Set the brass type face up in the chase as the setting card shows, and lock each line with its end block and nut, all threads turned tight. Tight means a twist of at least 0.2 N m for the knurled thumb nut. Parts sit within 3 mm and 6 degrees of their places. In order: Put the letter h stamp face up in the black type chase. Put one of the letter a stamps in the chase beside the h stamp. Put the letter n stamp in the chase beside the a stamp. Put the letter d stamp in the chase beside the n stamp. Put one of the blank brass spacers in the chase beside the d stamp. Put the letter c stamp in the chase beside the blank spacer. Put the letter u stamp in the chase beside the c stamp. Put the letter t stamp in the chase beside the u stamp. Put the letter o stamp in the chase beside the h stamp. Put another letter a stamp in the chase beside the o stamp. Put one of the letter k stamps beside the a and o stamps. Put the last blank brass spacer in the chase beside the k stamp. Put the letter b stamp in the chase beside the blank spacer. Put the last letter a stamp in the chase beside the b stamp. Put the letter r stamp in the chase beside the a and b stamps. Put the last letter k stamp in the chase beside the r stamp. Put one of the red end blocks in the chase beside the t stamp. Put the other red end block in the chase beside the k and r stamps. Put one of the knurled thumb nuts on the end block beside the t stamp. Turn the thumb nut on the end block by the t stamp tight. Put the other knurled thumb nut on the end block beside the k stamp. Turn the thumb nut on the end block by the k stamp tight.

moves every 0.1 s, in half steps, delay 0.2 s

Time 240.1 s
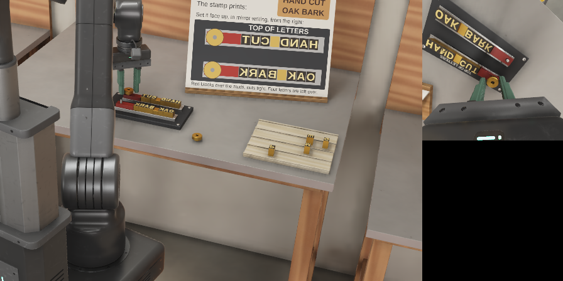C531 R459727690500600500408500461031e449618612

R501498497500468500500
R501498497500432500500
R501498497500406500500
R501498497500390500500
R501498497500382500500
R501498497500380500500
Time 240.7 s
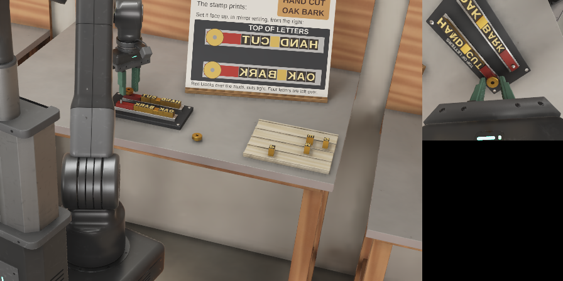C531 R459727690500600500432500427031e449618612

R501498497500380500500
R501498497500380500500
R499498498500380500500
R499498498500380500500
R501500497500380500500
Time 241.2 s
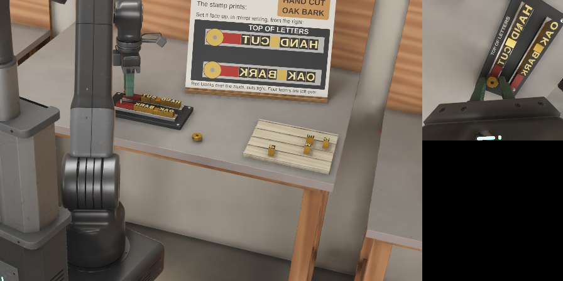C531 R459727690500600500534500406031e449618612

R501500497500380500500
R501498497500380500500
R502498499500380500500
R502498499500380500500
R501498497500380500500
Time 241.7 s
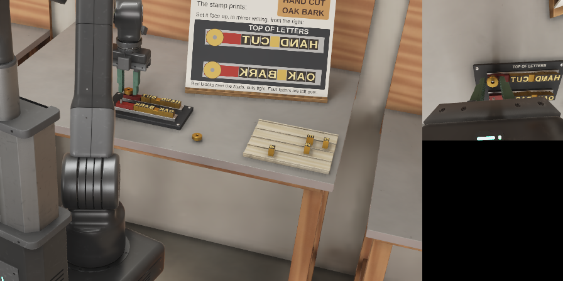C531 R459727690500600500599500488031e449618612

R501498497500380500500
R501498497500382500500
R501498497500386500500
R501498497502396499482
R501498497502422499500
